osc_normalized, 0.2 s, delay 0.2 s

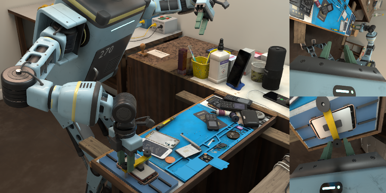R 455 -432 828, 0 0 -100, 95 -32 -1, 36. L 412 225 1089, 9 -72 -69, -14 -70 70, 41. Base. Camera 945 -1145 1535, -45 76 -47, 86 51 0

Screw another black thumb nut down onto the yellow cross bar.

[0.002, -0.001, 0.001, 0.009, 0.010, 0.623, 0.35, 0.000, 0.000, 0.000, 0.000, 0.000, 0.000, 0.26, 0.000, 0.000, 0.000]
